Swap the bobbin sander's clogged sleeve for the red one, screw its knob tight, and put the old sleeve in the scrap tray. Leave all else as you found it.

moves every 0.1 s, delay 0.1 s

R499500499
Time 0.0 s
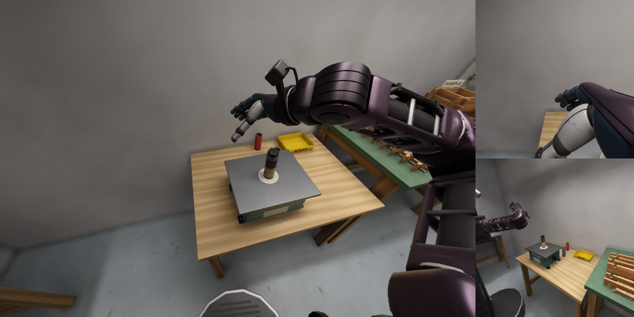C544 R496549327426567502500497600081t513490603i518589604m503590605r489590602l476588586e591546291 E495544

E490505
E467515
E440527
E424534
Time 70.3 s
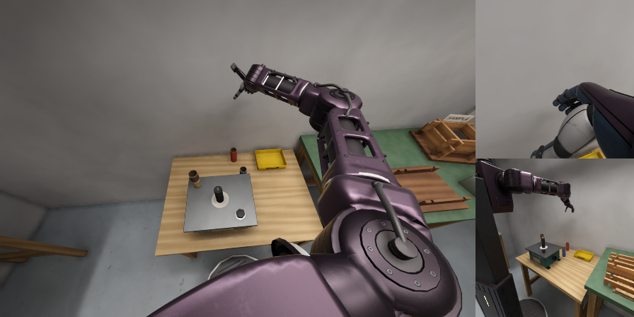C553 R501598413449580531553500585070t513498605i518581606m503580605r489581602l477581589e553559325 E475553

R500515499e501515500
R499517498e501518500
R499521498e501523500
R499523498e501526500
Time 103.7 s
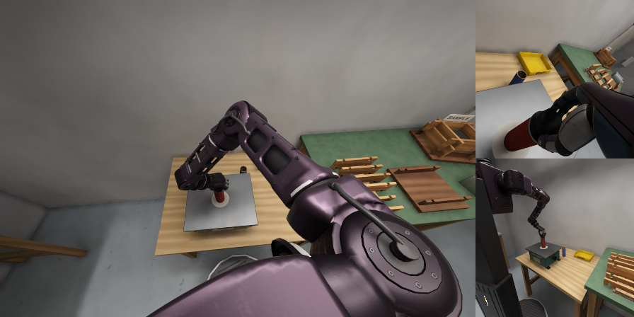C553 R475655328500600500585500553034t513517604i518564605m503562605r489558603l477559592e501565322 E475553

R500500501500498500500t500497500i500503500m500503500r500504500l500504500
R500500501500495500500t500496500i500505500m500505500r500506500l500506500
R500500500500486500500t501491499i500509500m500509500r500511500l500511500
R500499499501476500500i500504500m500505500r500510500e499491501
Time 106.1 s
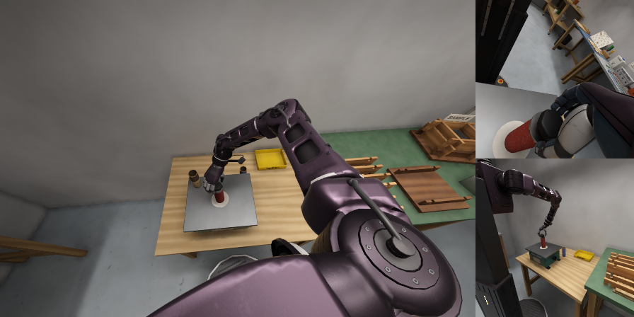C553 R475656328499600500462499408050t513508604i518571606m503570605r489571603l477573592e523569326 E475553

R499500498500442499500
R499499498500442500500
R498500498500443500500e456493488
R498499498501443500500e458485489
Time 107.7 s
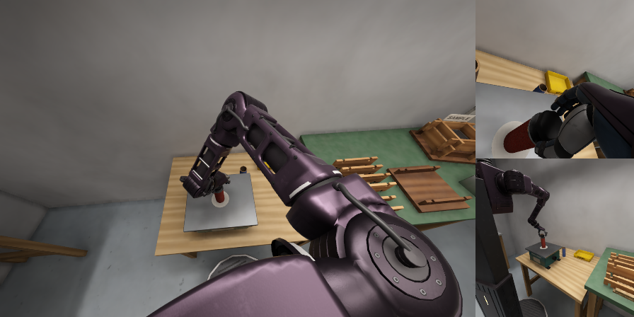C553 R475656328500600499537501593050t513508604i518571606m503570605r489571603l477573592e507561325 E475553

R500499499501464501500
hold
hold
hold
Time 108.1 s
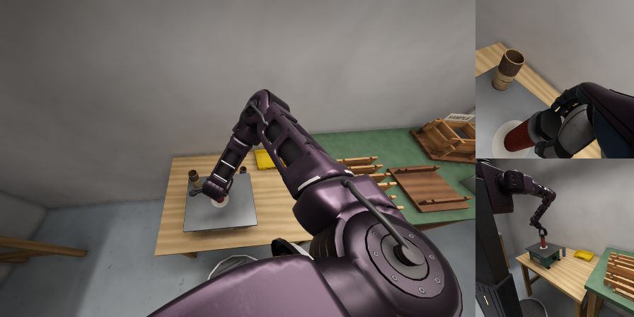C553 R475655328500600500495500600050t513508604i518571606m503570605r489571603l477573592e513561326 E475553

hold
Rt500506500i500489500m500490500r500489500l500489500
hold
R500500499500501500500i500495499m500495500r500495499l500497500
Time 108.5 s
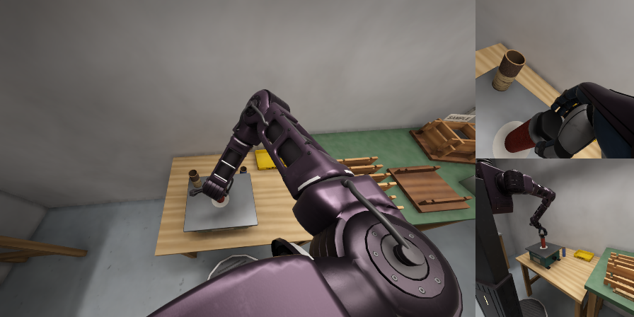C553 R475655328500600500496500600042t513511604i518565606m503565605r489566603l477567592e514561327 E475553

R499500499500502500500t500504500m500497500r500497499l500498500
R499499498500505500500t500507500i500494499m500499500r500495500l500495500
R500499498500509499500t502521496i499486498m500494499
R500500499500519499500t503531491i499481496m501491498
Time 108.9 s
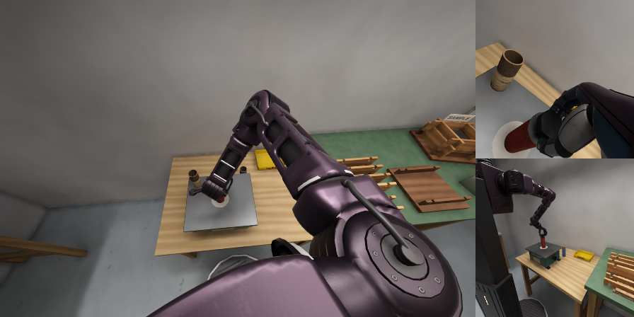C553 R475655328500600500501500600037t512514604i518563605m503562605r489559602l477561592e513561326 E475553

R499500499500530500500i499481495m501491497
R499500499500544500500t504530491i499480495m500490497r500497500l500497500e485511494
R500500500500554500500m500490497e474505491
R499500500500560499500t505527492i499482496m500491498e468500489
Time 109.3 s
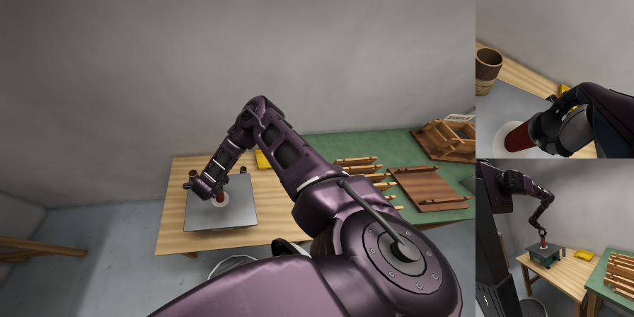C553 R475655328500600499554501584034t512515605i518562605m503560605r489555602l477557592e507565324 E475553

R499500499500561499500t504522495i499486497m501494499e471499489
R499500499500561500500t504516497i499489498m501496499e477500490
R500500500501561500500t504511498i499490498e484503492
R500500500501560500500t503508499i499492499m500497499e490507495
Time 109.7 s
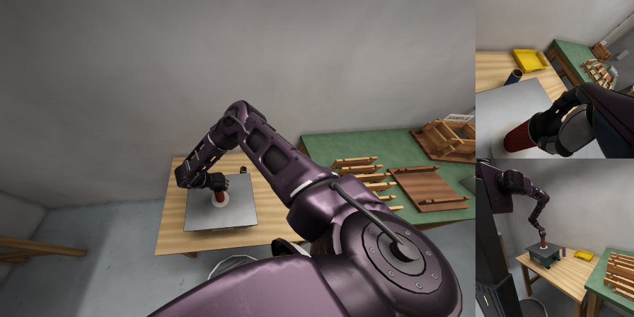C553 R476656328500600500596500527035t512515605i518562606m503561606r489554602l477556592e498565321 E475553

R499500500500560500500t503507499i499493499e496507497
R499500501500560500500t503509499e502508499
R499500501500560500500t503513498i500491498
R500500501500560500500t504515498i500489498m500495499
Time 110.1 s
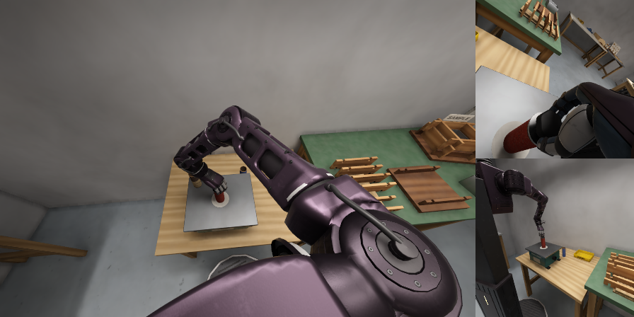C553 R475656328500600500579500439036t512514604i518562606m503561606r489554602l477556592e499568320 E475553

R500501501500560500500t504516497i499488497m500495498
R501501501501561500500
R501501501501561500500
R501500501500561500500t503516497e554499512
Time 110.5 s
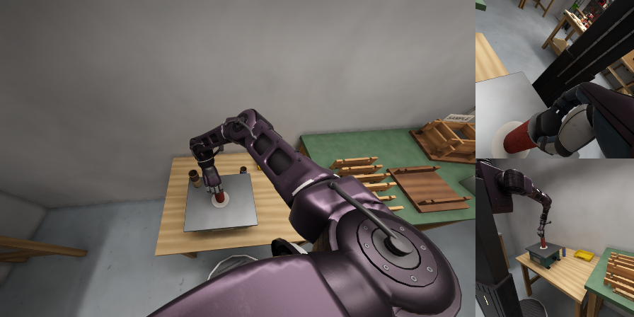C553 R475656328500600500520500402035t513515604i517563606m503561605r489554602l477556592e512570324 E475553

R501500501500561501500t503519496i500486497m501494499
R502500500500562501500t503520495i500485497
R502500500501561500500
R501500500500561500500
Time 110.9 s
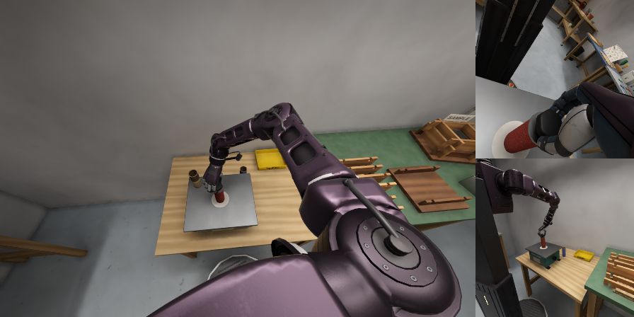C553 R475656328500600500442500419035t512515604i518563606m503561606r489554602l477556592e532568327 E475553

R501500499500560500500t504517496i499486497m500493498
R501500498500555501500
R500500498500550501500t503515497i499487497m500494498
R499500498500548501500e492485502
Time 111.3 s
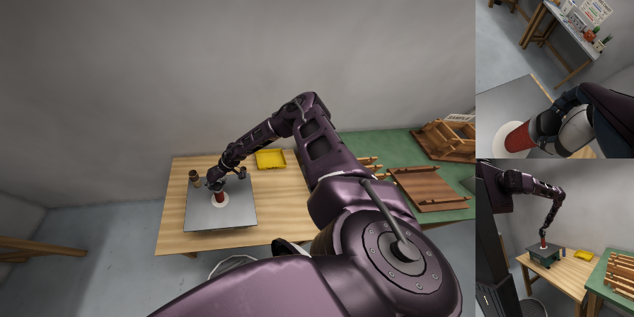C553 R475656328500600499401500483035t513515604i518563606m503561605r489554602l477556592e538560328 E475553

R499500499501553500500i499488498e498499500
R501500499501557499500t503520496m501496499e509519497
R501500498500560498500t503522495i499489498e518537493
R501500498500560499500t503521496e516551488
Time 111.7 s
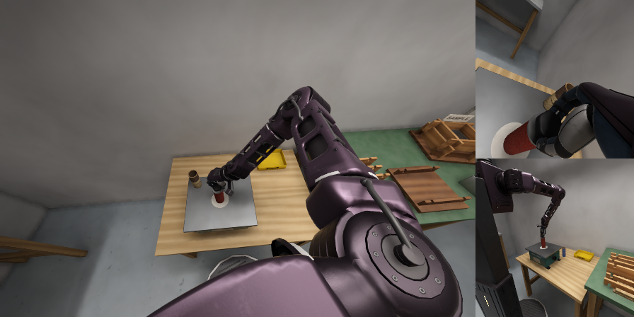C553 R474656328499600500415499553035t512513604i518561606m503560605r489554602l477556592e539565328 E475553

R501500498500561499500t504519497
R501501498500559499500
R499501496500552499500t503515497i500489498e454504501
R499501497500547499500t503513498i500490498m500496499e432473507
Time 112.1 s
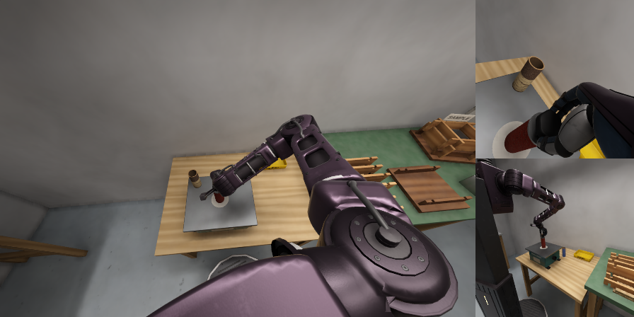C553 R475656328499600499480501598035t513514604i518562606m503561605r489554602l477556592e533578324 E475553

R499501499501547499500t503511498i499490498e422459504
R499500499501553498500t504512498i499488498e431469495
R499500499500558498500t504515498e444482489
R500500499500560499500t504518496i500487497m501495498e459492488
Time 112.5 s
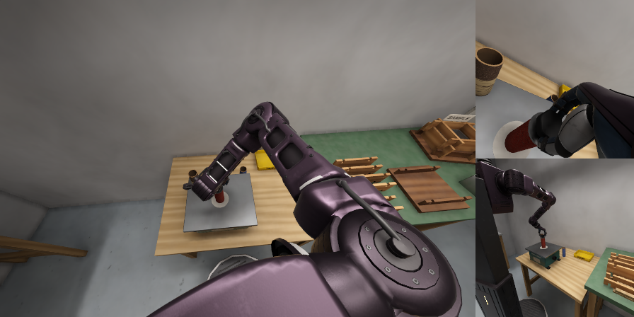C553 R475656328500600500546500589035t512514604i518563606m503561605r489554602l477556592e508566324 E475553

R499500499500549500500e475497491
R499500500500526500500i499487497
Rm500494499
R499500500500501499500t504519496i499486497
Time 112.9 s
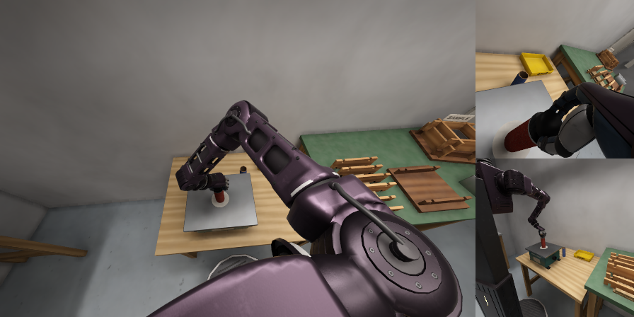C553 R475656328499600500585501552035t512515604i518562606m503561605r489554602l477556592e502565322 E475553

Rt504520496
hold
Rt503515497i499490498m500496499
Rt501505500i500496500m500498500
R499500500500499500500t500499500i500501500m500501500r500501500l500501500
R499500500500498500500t500497500i500503500m500503500r500504500l500504500
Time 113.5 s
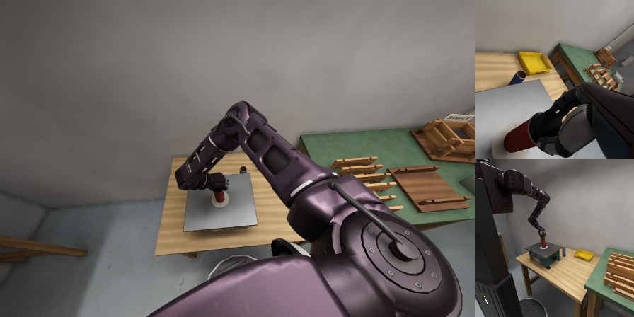C553 R475656328500600500585500552036t512514604i518563606m503561605r489554602l477556592e501565322 E475553

R499500500500495500500t500495500i500505500m500505500r500506500l500506500
R500500499500486500500t501493500i500509500m501510500r500515500l500514500
R500500499500475500500t501496500i500506500m501507500r500513500e501490502
R501500499501461500500e506490504
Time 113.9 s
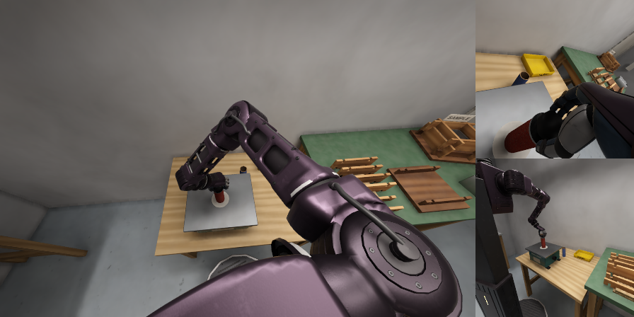C553 R475656328500600499578500563049t512508605i518570606m503569605r489565603l477567592e502563322 E475553

R500500498500450500500t500501500i500499500l500504499e524499509
R500499498500444500500e537504512
R500499498500442501500l500501500e546507512
R500500499500441501500i500500499e554508510
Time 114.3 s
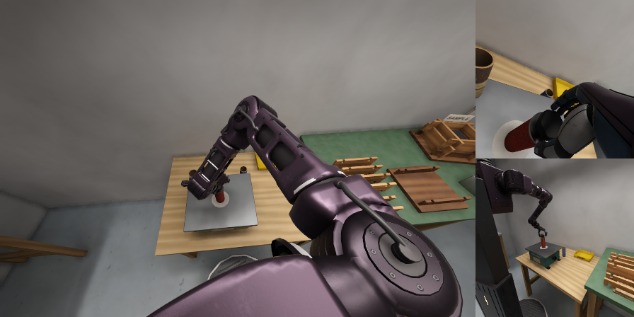C553 R475656328501600500521500598051t513508604i518571606m503571605r489571602l477573591e513563326 E475553

R500500499500442501500e564511507
R500500499500442501500e567511502
R500499499500442501500e557503499
R500499500501441501500
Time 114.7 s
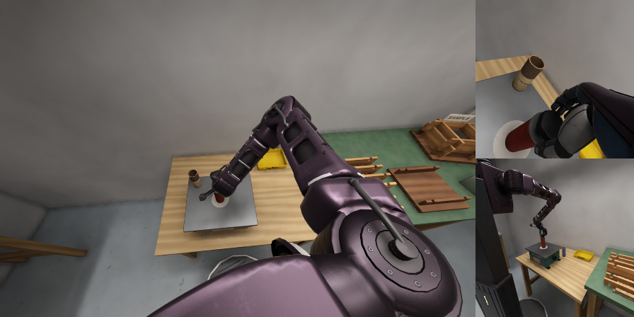C553 R475656328500600499445501584050t513508604i518571605m503571605r489571602l477573592e536566327 E475553

R500499500501441501500
R500500500500441500500
R499499500499442500500
R499499500499442500500
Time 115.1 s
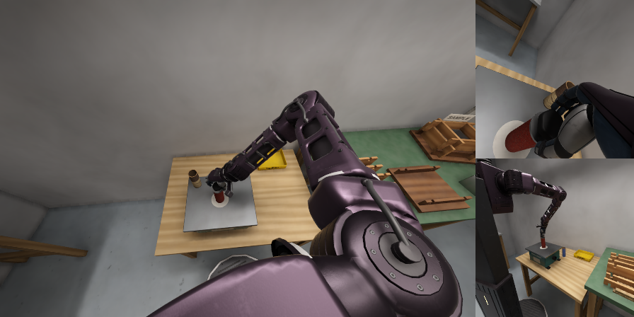C553 R475656328500600501402500519050t513508604i518571605m503571605r489571602l477573592e538560328 E475553

R499499500500442500500e482501501
R500499500500442500500e484512499
R500500500500442500500e484524497
R501500500500442499500e479527495
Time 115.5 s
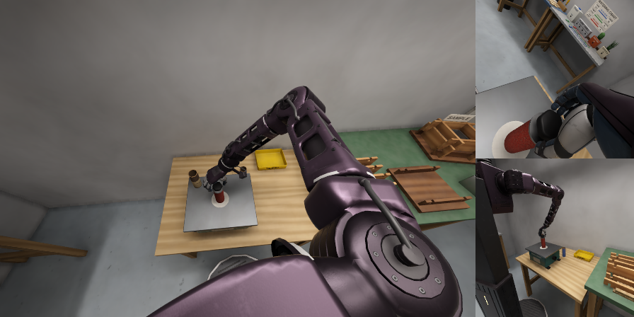C553 R475656328499600500418500443050t513508604i518571605m503571605r489571602l477573592e532563328 E475553

R500500500500442499500
R499500500500443499500
R497500499500443500500
R498499498500442500500
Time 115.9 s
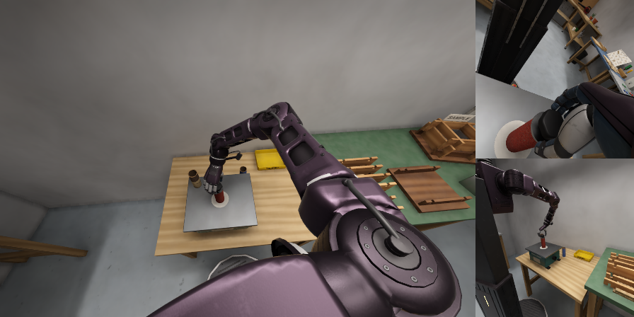C553 R476656328500600500493500400050t513508604i518571605m503571605r489571602l477573592e517571325 E475553

R498499498500442500500
R499499498501442499500e458495488
R498500498501442500500
R498499499501442500500e468485490
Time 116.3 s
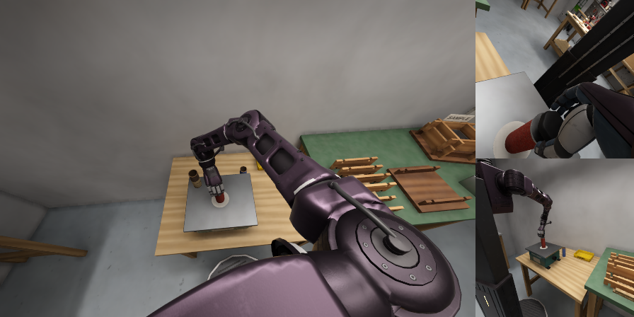C553 R476656328500600500559500419050t513508604i518571605m503571605r489571602l477573592e502570321 E475553

R498499498500442500500
R499499498500442500500
R499500498500442500500e491485498
R500499499501442500500
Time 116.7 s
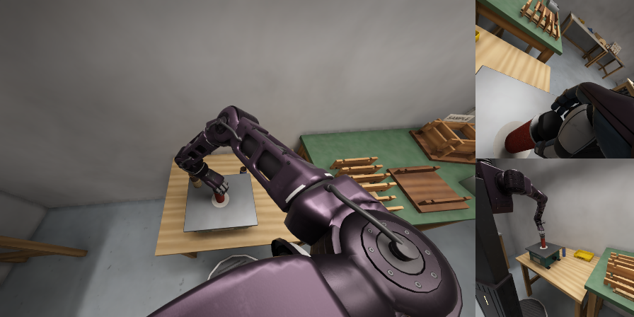C553 R476656328500600499599500486050t513508604i518571605m503571605r489571602l477573592e495564319 E475553

R500499499501443500500e502488503
R500499499500442500500e509491506
R499500499500442500500e517497509
R499500499500443500500e524501511
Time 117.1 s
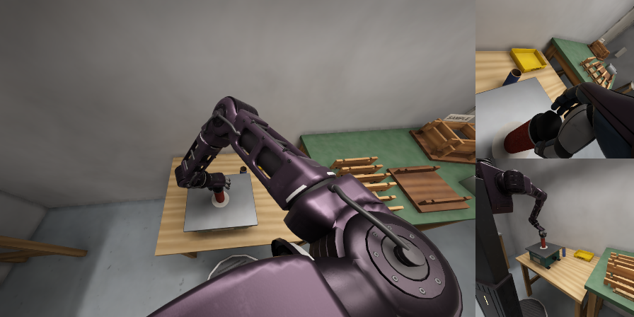C553 R476656328500600499579500561050t513508604i518571605m503571605r489571602l477573592e498559321 E475553

R499500498500443500500e536507514
R500500498500442501500e546510515
R500499499501446501500
R500499500501464501500e524496507
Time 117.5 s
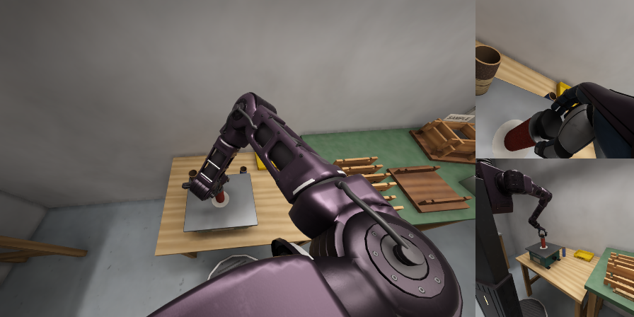C553 R475656328501600499512501599050t513508604i518571605m503571605r489571602l477573592e512561326 E475553

hold
hold
R499500499
hold
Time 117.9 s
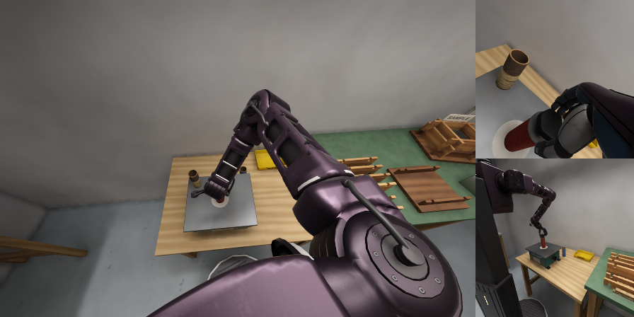C553 R475656328500600500490500600050t513508604i518571605m503571605r489571602l477573592e514561327 E475553

Rt500510500i500494500m500489500r500490500l500490500
R500499499
R499499499t500505500m500495500r500495500l500497500
R499499500500501500500t500498500i500495501m500499500r500497500l500498500
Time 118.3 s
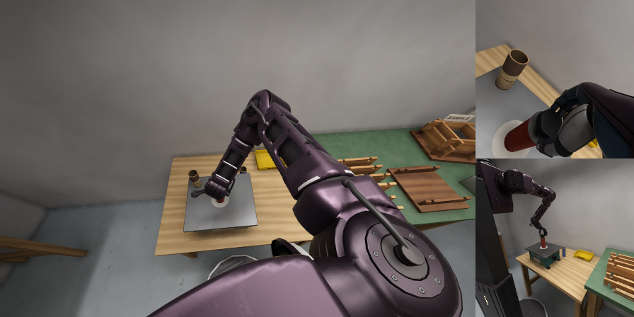C553 R475656328500600500491500600038t513514605i518566605m503563606r489562603l477564592e514561327 E475553

R499499500500503500500
R499499499500506500500t500500499i499500500r500497500l500496500
R499500498500513500500t501515498i500496499m500496499r500497500l500496500
R499500498500524500500t502523495i500490497m500494498
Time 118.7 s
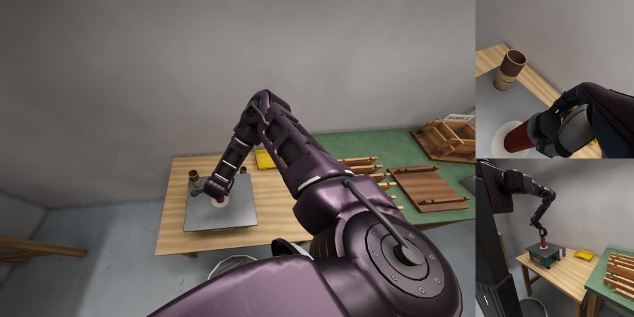C553 R475656328500600500496500600039t513512604i517564606m503562606r489560603l477562592e514561326 E475553

R499500499500538500500t502523495i500489498m500493498
R499500500500550500500t503525493i499487497m500492497e479513492
R499500500500558499500t505527492i499486497m500491497e470504490
R499500500501561499500t505529490i499485496e469498489
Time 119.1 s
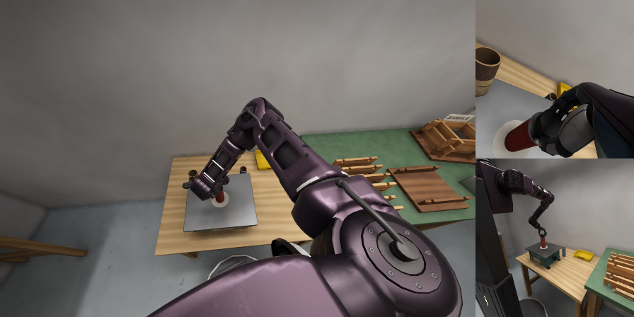C553 R475656328499600499549501587034t511516604i518563605m503561605r489558603l477560592e506565324 E475553

R499500500501562499500t505531490i499484496e473499489
R500500500501561500500t505528492i499485497e480501491
R500500501500561500500t505524493i499486497m501492498e487504493
R501500501500561500500t505521495i499489498m501493498e492505495
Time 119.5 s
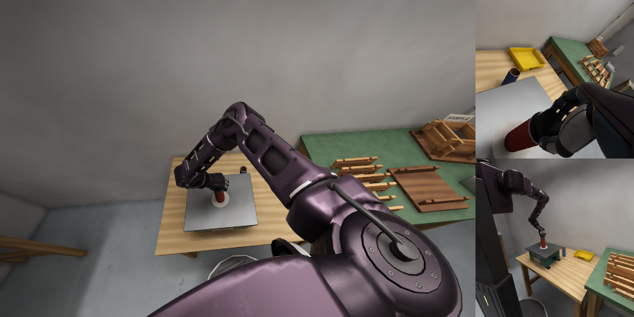C553 R475656328500600500597500522034t511516604i518563605m503561605r489558603l477560592e498565321 E475553

R501500501500561500500t505517496i499491498m501494498e496505497
R501500500500561500500t505515497
R501500500500561500500t505514498i499492499m500495499
R501500501500562500500t504515497i500491498e523509508
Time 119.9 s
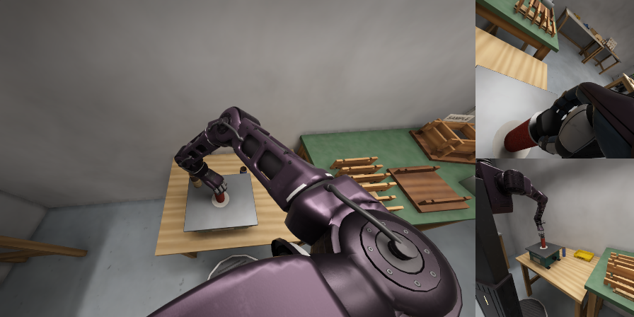C553 R475656328500600500582500443035t513516604i517564605m503562605r489558603l477560592e501569321 E475553

R501500501500561500500t503521495i500488498m501493498
R502500500500562499500t503523494i500487497e540505513
R502500500500561500500t504524493i499486497m501492497
R502500500500562500500e556501512
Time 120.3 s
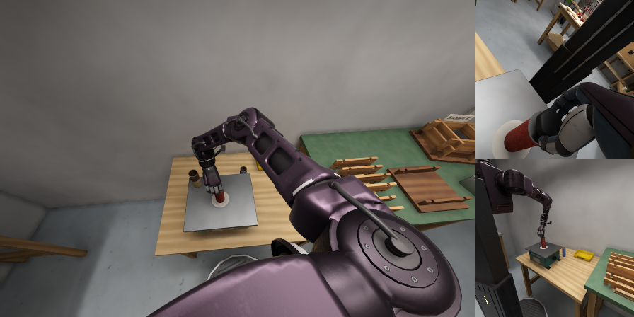C553 R475656328500600500514500401034t512516604i518564605m503562605r489558603l477560592e514570325 E475553

R502500499500562500500
R502500499500561500500t505524493i499485497m500491498
R501500499500562500500
R501500498500562500500t505523494
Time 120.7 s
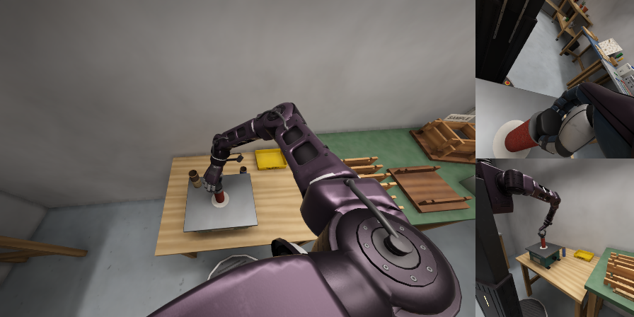C553 R475656328500600500436500423034t512517604i517564605m503562605r489558603l477560592e534567327 E475553

R500500498500561501500t504521494i500486497m501492498
R499500497500560501500t503520495i500487498m501493498
R499499497500559501500t503518496i499489498m501494498e492479503
R499499498500559501500t503517496
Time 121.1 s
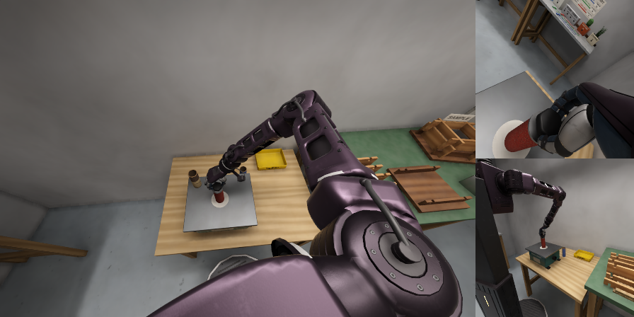C553 R474656328499600500400499495034t512516604i518563605m503561605r489558603l477560592e536558328 E475553

R500500499500559499500i499492499m500496499e506514498
R500500498500559499500e515534494
R501500498500561499500t505521495e514547490
R501500498500561499500t505521495i500491498m501495499
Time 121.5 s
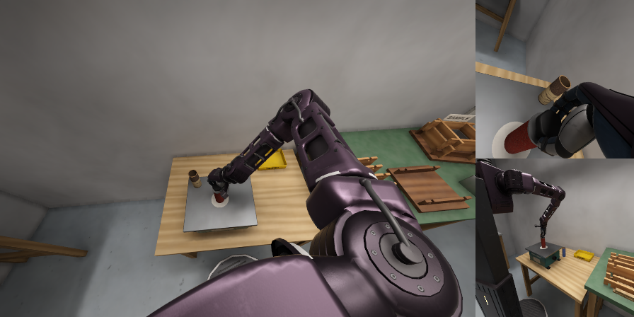C553 R475656328499600499427500568035t512515604i517563605m503561605r489558603l477560592e539568327 E475553

R500500499500561499500t505523495i500487497m501492498r500497500l500497500e476532493
R498501497500560499500t503522495e447504500
R498501498500559499500e424475502
R498500499501559499500e420466497
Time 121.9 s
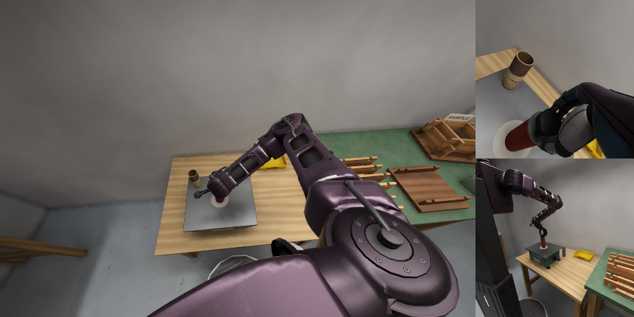C553 R475656328499600499510501599034t512516604i518564605m503561605r489555603l476557592e522572326 E475553

R499500500501561498500t504520495e434476490
R499500500501561498500e455490488
R499500500500554499500e468496489
R499500500500533500500
